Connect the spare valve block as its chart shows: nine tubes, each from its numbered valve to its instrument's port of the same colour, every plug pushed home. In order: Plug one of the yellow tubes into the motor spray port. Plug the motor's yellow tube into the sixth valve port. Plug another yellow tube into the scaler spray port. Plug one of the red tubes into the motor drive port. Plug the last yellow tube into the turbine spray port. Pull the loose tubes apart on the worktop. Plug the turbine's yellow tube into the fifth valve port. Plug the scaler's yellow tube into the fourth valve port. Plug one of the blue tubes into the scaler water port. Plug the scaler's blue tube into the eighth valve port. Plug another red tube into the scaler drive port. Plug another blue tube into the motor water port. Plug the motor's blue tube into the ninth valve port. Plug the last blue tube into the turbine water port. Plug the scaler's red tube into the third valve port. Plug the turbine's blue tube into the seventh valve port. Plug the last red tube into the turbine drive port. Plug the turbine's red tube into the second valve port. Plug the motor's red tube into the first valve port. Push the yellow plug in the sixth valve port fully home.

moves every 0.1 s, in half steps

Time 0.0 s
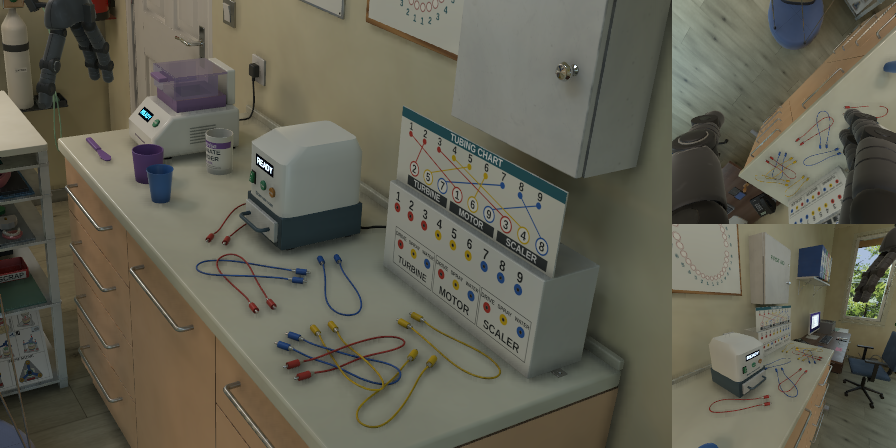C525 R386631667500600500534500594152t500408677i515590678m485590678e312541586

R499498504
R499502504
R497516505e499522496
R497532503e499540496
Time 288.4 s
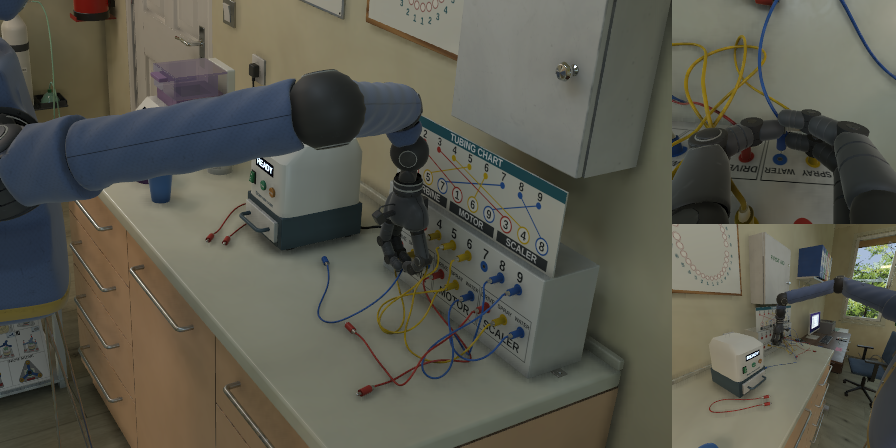C525 R549727677505600503447500585000t500488659i515502660m485512661e499608581

R504500505
R506500507
R508500508
R508500508498500501500
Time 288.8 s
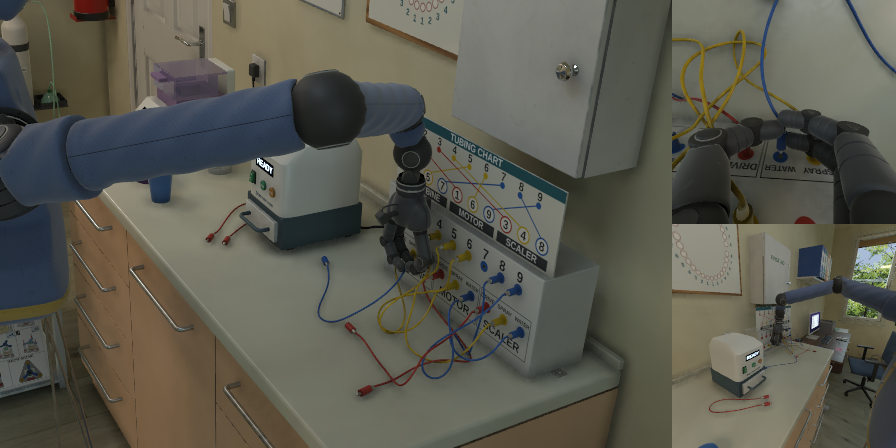C525 R551727678505600503447500585000t500488659i515502660m485512661e500609583

R508500506
R506498507
R506496507
R504496507
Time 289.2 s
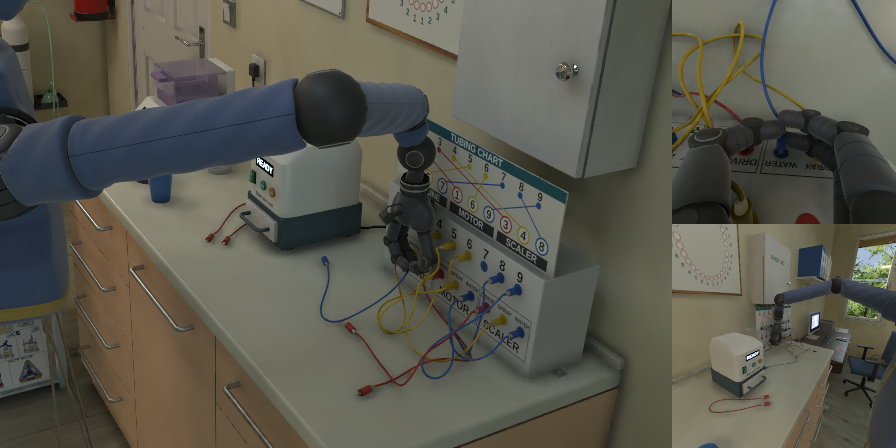C525 R553728680505600502447501585000t500488660i515502660m485512661e500609585

R504498505
hold
hold
hold
R501496504
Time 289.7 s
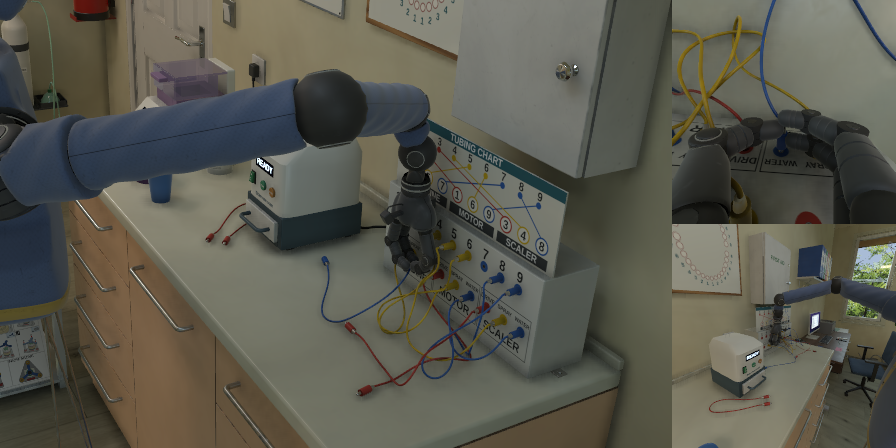C525 R553728680505600502447501585000t500488660i515502660m485512661e501609585

R501496504501500502500
R504496505
R506496507
R508496508
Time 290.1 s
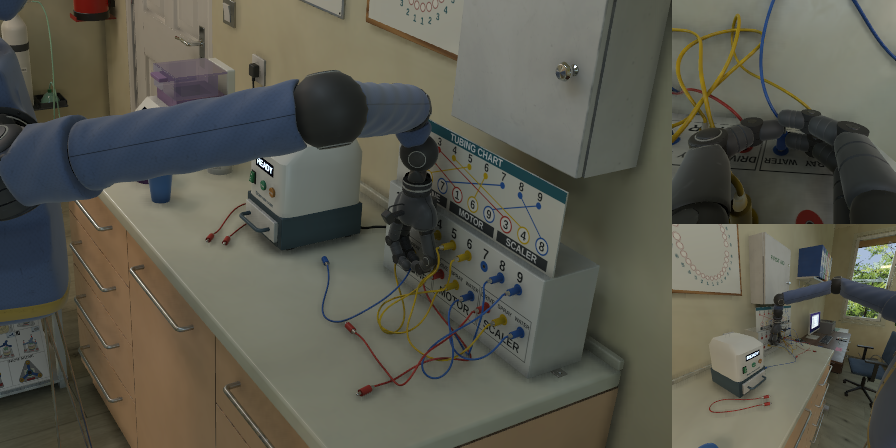C525 R554728680504600503447500585000t500488660i515502660m485512661e501610586

R511496509
R513496509
R511496509
hold
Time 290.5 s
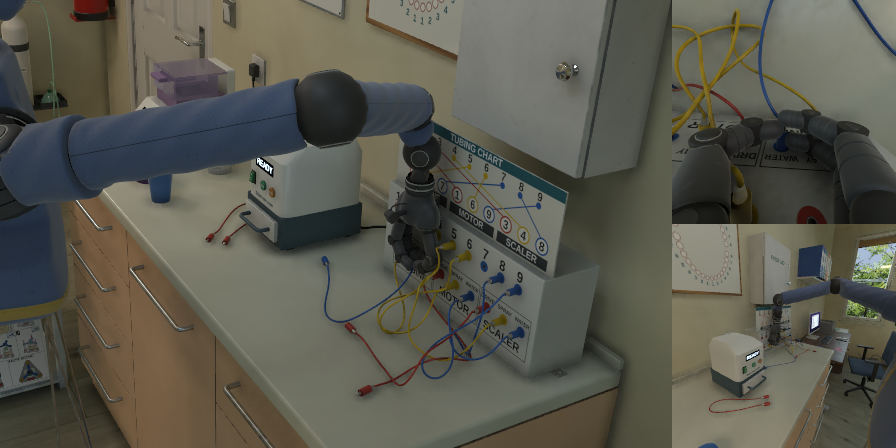C525 R555728681504600503447500585000t500488660i515502660m485512661e501610587

R508496506
hold
hold
R499498502
hold
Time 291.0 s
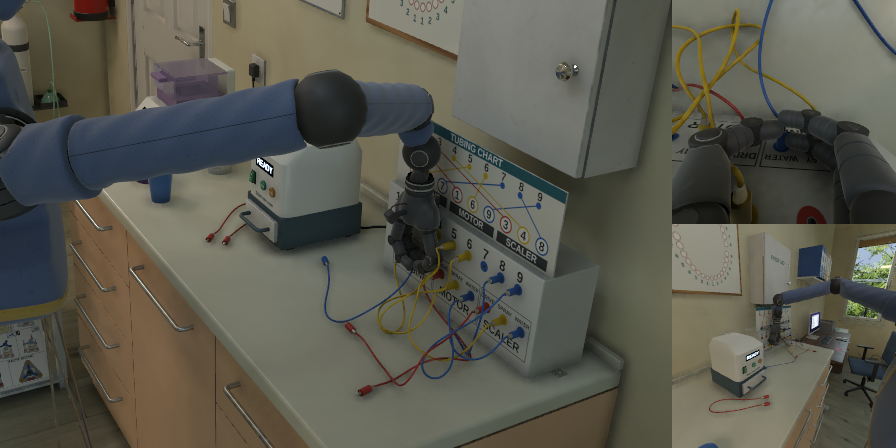C525 R555728681505600503447500585000t500488660i515502660m485512661e501610587

hold
hold
R496496501500500500500
hold
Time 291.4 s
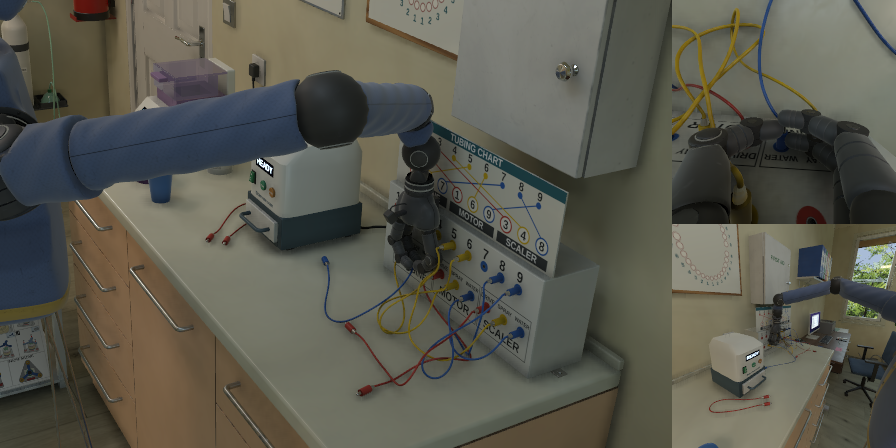C525 R555728681505600503447500585000t500488660i515502660m485512661e501610586

hold
hold
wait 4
Rm500485492
R501496504t500511492i500495496m500489494
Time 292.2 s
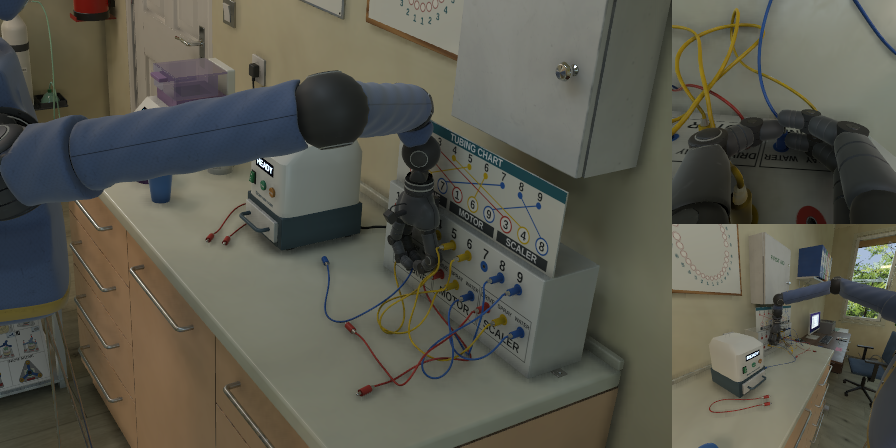C525 R555728681505600503447500585000t500488660i515502659m485512661e501610586

R506496507t500502497i500505499m500497497
R508496506t500495499i500513501m500503499
Rt500494499i500514501m500505499
Rt500493500i500513501
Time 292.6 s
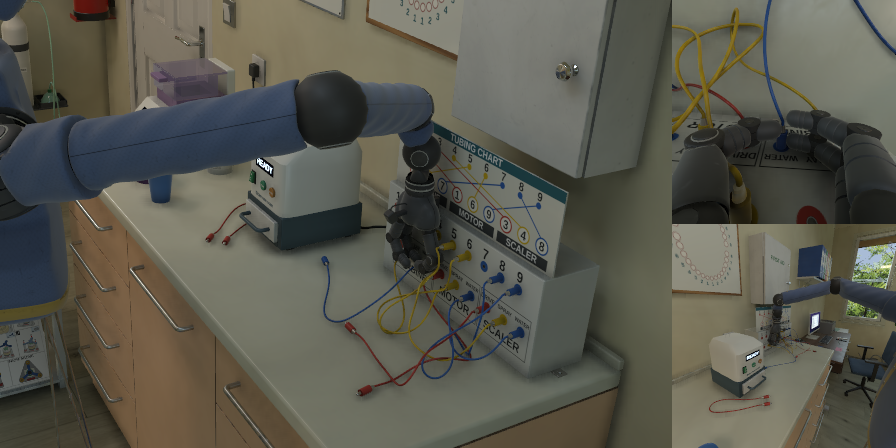C525 R555728681504600503447500585007t500485658i515514660m485515660e501610587

Rt500494500i500505500m500504500
Rm500503500
Rt500496501i500499500
R505496503
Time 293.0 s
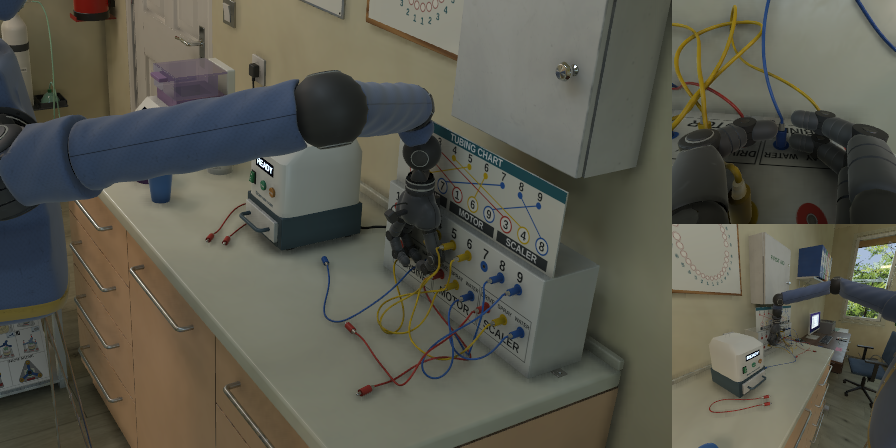C525 R556728682505600503447500585015t500480658i515517660m485518660e501610587

Rm500501501
R494496500m500499501
R493496498501498502500
R493494496t500500501
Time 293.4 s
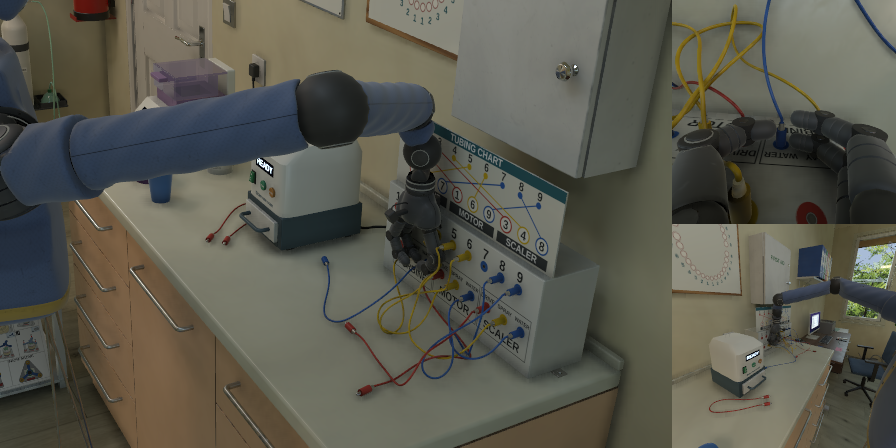C525 R555727681504600503447500585015t500479659i515517660m485517660e501610587

R491492496
R484490494t500501500
R476488490t500502500
R467486484
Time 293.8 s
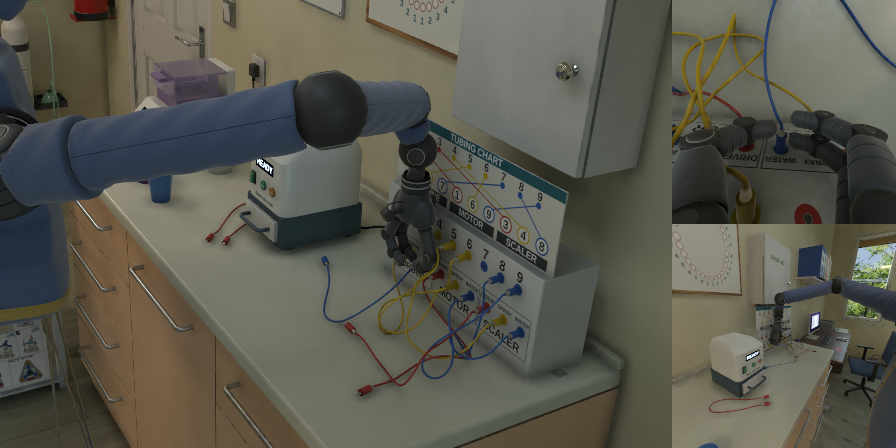C525 R552726679504600503447500585014t500481659i515517660m485517660e500609584

R459486478t500498499i500504500m500504499
R451482474t500495499i500506500m500506499
R447476473m500505500e486484462
R442466468498494501500t500497500
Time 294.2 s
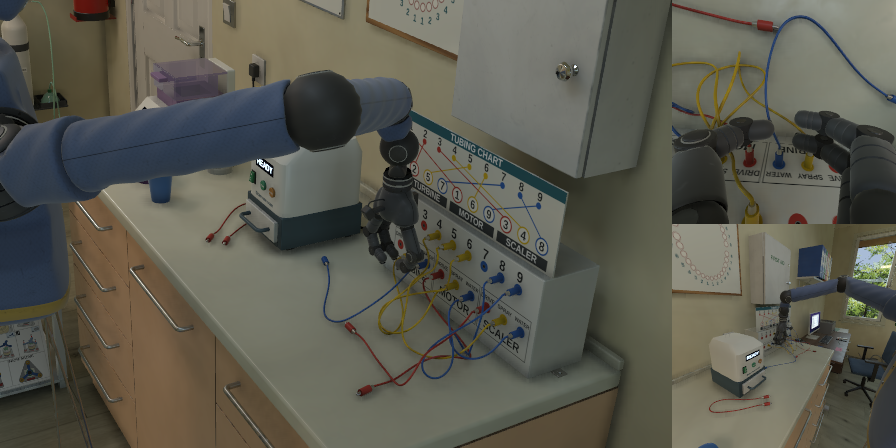C525 R541722673505600503446500584023t500476658i515522660m485522660e497606575

R437460466499486502500
R436454462499472502500
R437450459499458502500
R442454462499440502500e471470454
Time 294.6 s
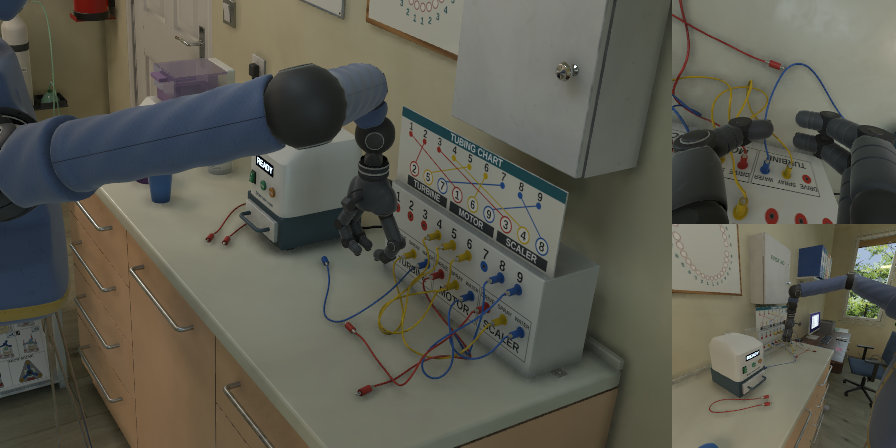C525 R528712664504600504427500568024t500476658i515523660m485522660e492601563

R446460463497426503500e473470462
R458476468497418503500e480480472
R468494474497414503500e487488483
R478510479496412501500e492492492
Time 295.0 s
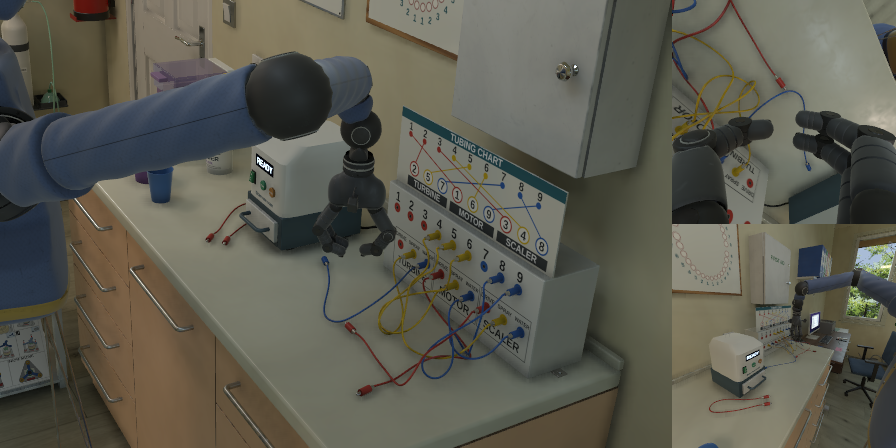C525 R520709657500600503401500511024t500476658i515523660m485522660e487595556

R485518483496414501500
R489524489496424501500
R491530490498436499500
R494536493499454498500
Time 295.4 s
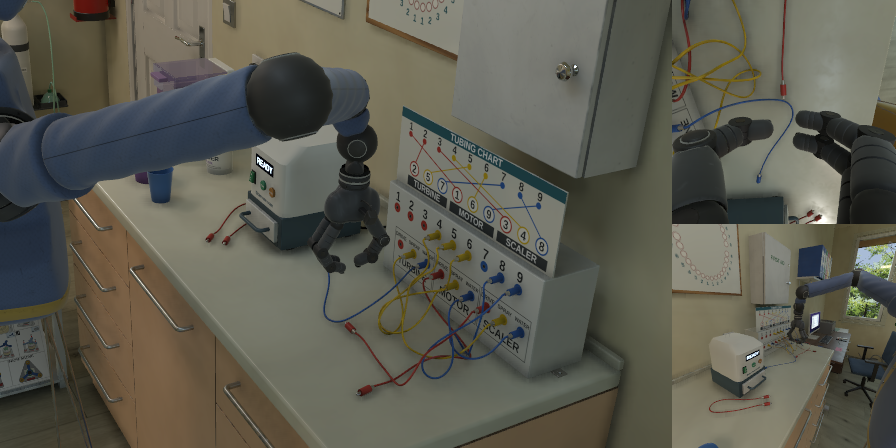C525 R518716654500600500409500458024t500476658i515523660m485522660e487595555

R495536497500470500500e507512504
R496538499500484500500e510516508
R496540501
R496540501
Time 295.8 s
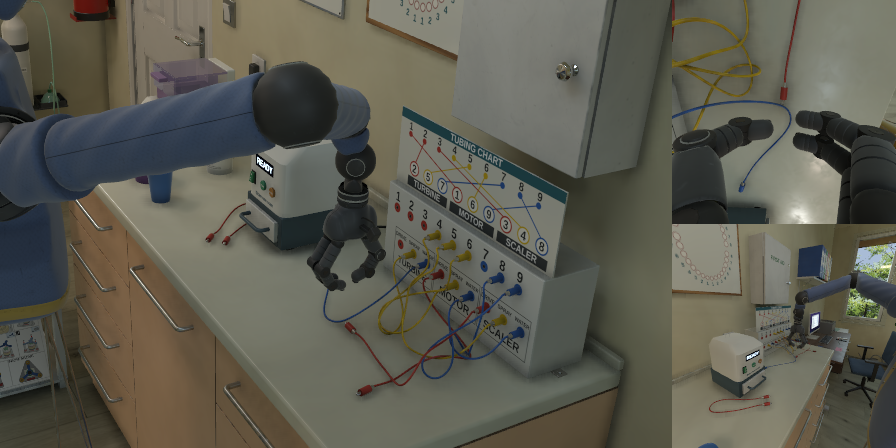C525 R518725654499600500414500449024t500476658i515523660m485522660e489599557

R496540501
R496540501
R496538501
R496534501
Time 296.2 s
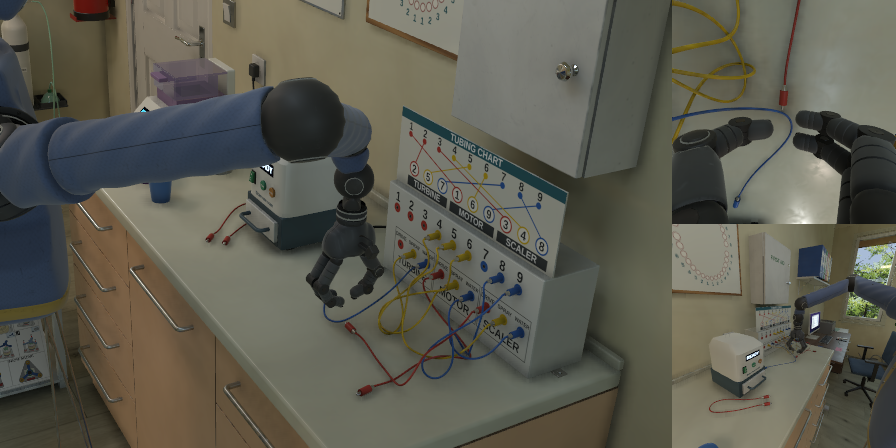C525 R518734654499600500414500449024t500476658i515523660m485522660e491604558

R498526501e506512507
R498518501e505512503
R497510503e504512501
hold
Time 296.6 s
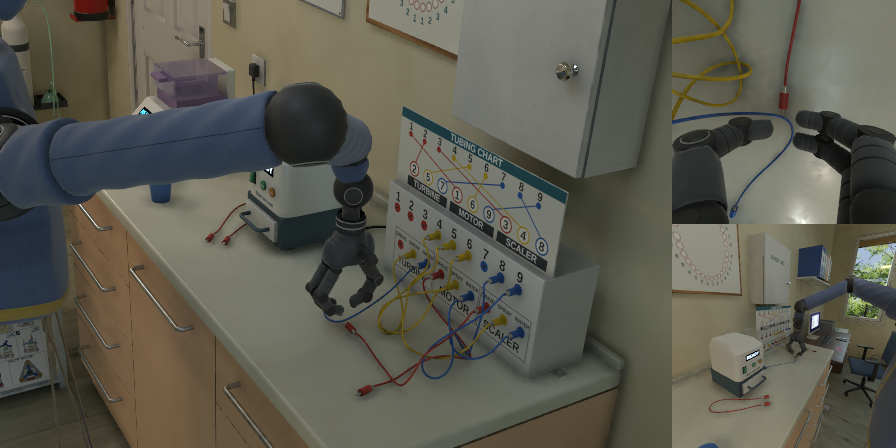C525 R518739654500600500414500449024t500476658i515523660m485522660e492606559

R498498501
hold
hold
hold
R501500496t500502500i500499500m500499500
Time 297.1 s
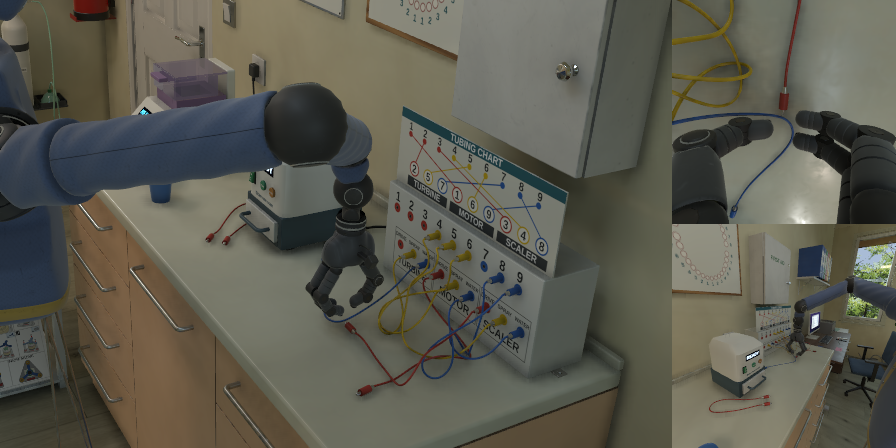C525 R518739654500600500414500449024t500476658i515523660m485522660e492606558

R505504488t500505499i500497499m500497499
R514510475t500503500i500499500m500499500
R520514466t500505498i500497498m500496498e498532469
R520518466t500500501i500498500m500499500e501550466
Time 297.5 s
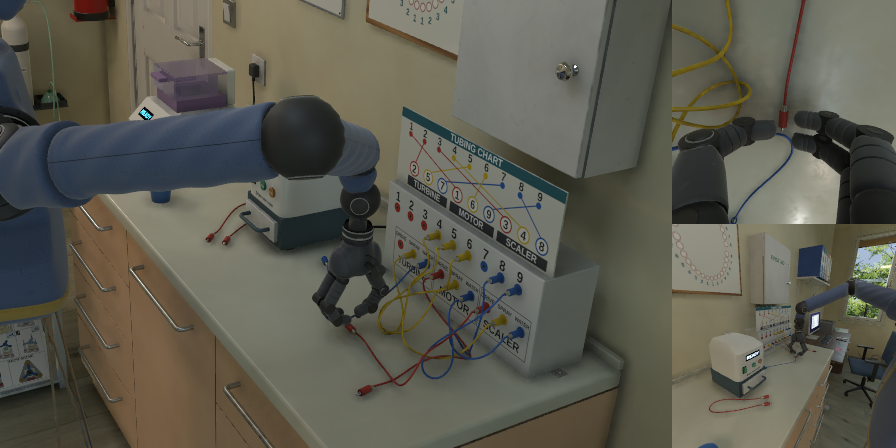C525 R522742648499600500414500449017t500481657i515520659m485519659e492610554

R514520475498498499500t500501499m500498499e504544476
R506522486t500498501m500500501e504526491
R501518498i500500501e504514499
R498514501t500499501e504512499
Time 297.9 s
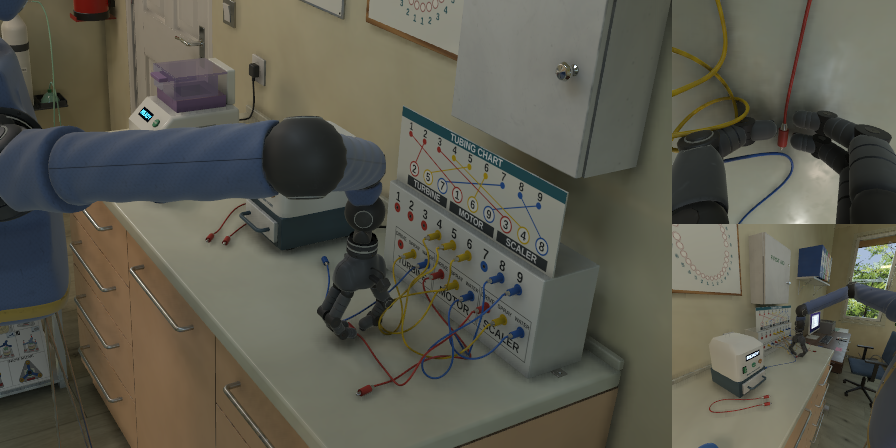C525 R524747645500600499414499449017t500479658i515519660m485519660e492616551

R496512501e504514499
Re501510498
R498502501
R499498502
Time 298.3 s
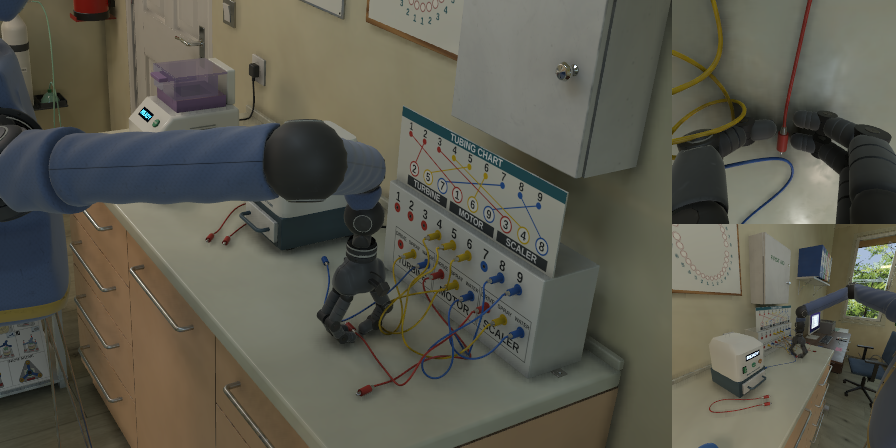C525 R524748644500600499414500449018t500479659i515520660m485519660e493617552

Rt500504500i500496500m500496500
Rt500505500i500495500m500495500
Rt500505500i500495500m500495500
Rt500504500i500495500m500495500
